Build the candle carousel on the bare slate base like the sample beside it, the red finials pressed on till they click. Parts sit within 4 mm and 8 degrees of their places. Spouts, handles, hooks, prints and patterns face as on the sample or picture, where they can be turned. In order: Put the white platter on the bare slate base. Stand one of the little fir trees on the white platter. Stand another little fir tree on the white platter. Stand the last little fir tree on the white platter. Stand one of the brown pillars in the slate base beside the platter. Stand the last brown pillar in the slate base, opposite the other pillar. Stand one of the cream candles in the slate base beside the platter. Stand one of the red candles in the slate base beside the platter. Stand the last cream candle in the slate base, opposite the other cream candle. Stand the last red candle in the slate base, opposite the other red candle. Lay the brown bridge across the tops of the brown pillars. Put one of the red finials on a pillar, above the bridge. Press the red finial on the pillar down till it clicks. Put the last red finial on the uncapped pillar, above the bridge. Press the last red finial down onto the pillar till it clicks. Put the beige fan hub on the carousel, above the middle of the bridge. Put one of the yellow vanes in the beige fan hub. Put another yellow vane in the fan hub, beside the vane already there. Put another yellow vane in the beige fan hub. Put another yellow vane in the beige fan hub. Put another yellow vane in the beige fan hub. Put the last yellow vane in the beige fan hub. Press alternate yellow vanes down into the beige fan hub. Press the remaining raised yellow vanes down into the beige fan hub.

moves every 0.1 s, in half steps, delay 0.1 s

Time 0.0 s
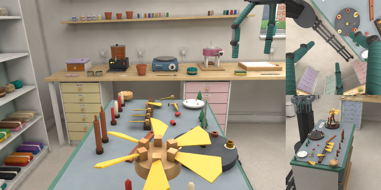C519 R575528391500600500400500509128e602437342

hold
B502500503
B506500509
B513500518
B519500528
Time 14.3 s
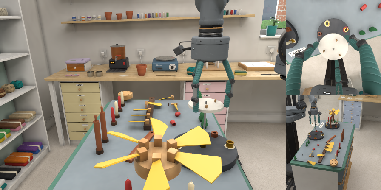C519 R542565399500600499471501596103e576447381

R500574500e434530522
R500572500e439538519
R502570499e448544522
R500562500503500501500e454544520
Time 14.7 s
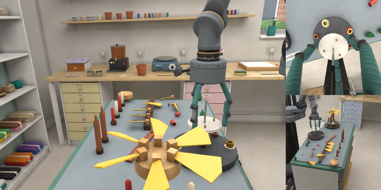C519 R542581399501600498471502596103e562453387

R500554500e465538516
R500536500e478532510
R500520500e492516502
R500508500
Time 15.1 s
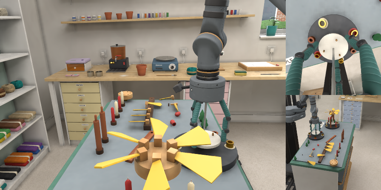C519 R542593399500600499471501596103e554462391

hold
hold
R500502500500500500513
R500498500
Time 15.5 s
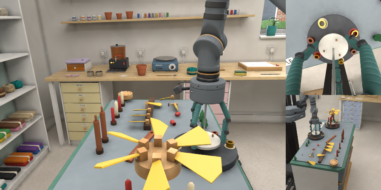C519 R542593399500600500471500596103e554463391

R500482500e519488482
R500462500e533478469
R502452499e536472467
R502456499e532474472
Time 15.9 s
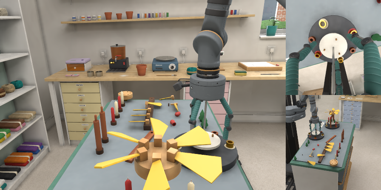C519 R542589399500600500471500596116e558460387

R498476501
R499492503
hold
R500500500
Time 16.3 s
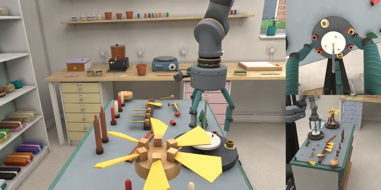C519 R542583399500600500471500596116e563456383

R499498503500500500460
R496486516500504500460
R494470536500508500460
R497458558500510500460
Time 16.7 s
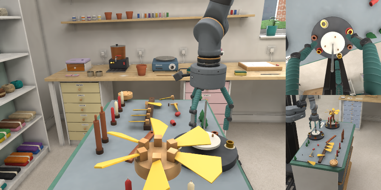C519 R542581402500600500473500596106e564455384

R503456572500512500460
R511468575499514498460
R520488569499512498460
R530512575500512500467
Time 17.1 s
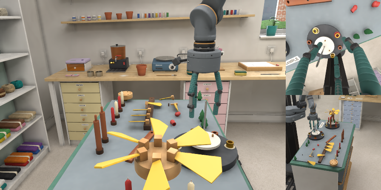C519 R543573417500600499482501598071e568454392

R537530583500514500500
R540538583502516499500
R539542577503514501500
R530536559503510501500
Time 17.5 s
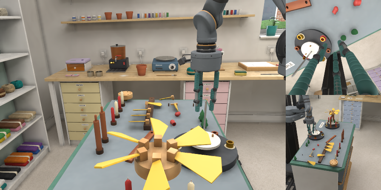C519 R551580434500600499492501600043e568459408

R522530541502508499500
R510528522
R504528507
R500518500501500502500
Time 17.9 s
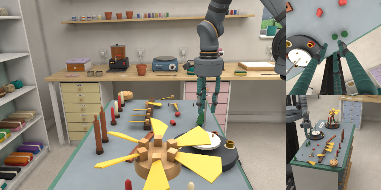C519 R555587442501600499497501600043e568463416

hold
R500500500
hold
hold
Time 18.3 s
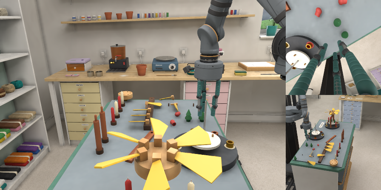C519 R555588442500600500497500600043e568463416

R502492520500504500500
R506484541500508500500
R507482559500510500500
R507486559500510500500
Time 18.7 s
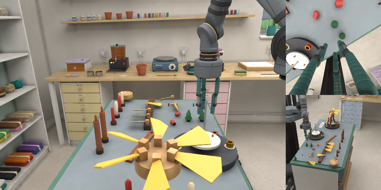C519 R555587446500600500500500600043e569463418

R504494546500508500500
R503504528
R501514513500502500500
R501522506
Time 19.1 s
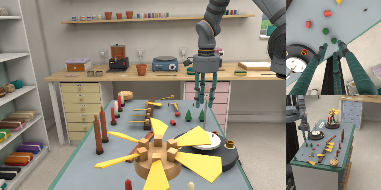C519 R556585456500600499506501600043e570465424

R499516503
hold
hold
hold
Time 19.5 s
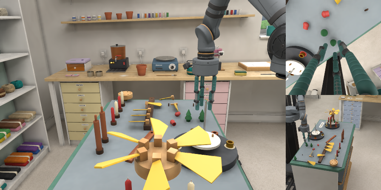C519 R556588457500600499506501600043e570467426

hold
R500518500
R499536498
R499546498
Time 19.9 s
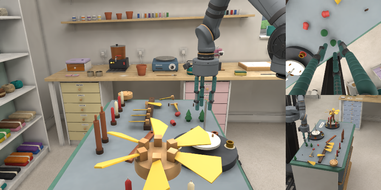C519 R556590457500600499506501600043e569468427

R500548500
R500544500
R500538500
R500522500
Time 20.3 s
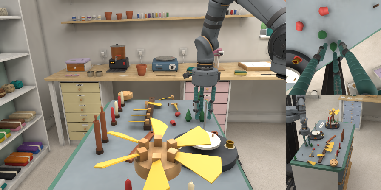C519 R556600457500600499506501600043e567474431

hold
hold
hold
hold
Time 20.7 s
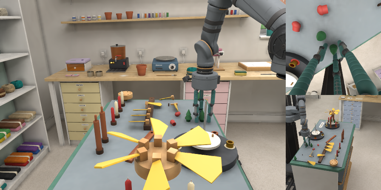C519 R556602457500600499506501600043e567476433

R500500500500500500481
hold
hold
hold
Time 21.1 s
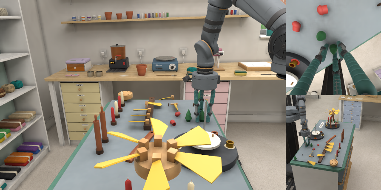C519 R556602457500600499506501600028e567476433

hold
hold
R499494498500500500495
R498484497
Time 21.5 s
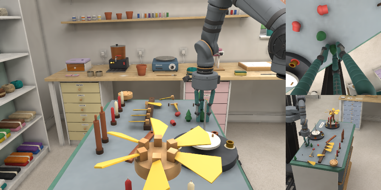C519 R556602457500600499506501600027e567476432

R494478485500494500500
R486480464500486500500
R476478440500476500500
R467472417500466500500
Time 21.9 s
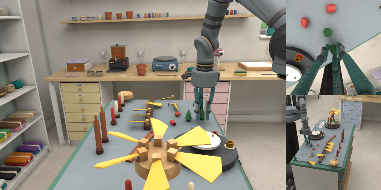C519 R553597449500600500496500600027e565471425

R463466406499462498500
R461466402499462498500
R460466401497460499500
R461466402497460499500
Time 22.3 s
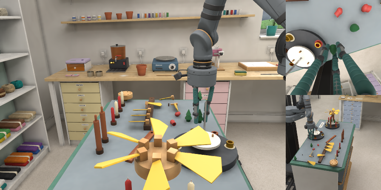C519 R546591431500600500471500596027e562465412

R462468404497462499500
R464470407497464499500
R472476426500470500500
R479484449500478500500
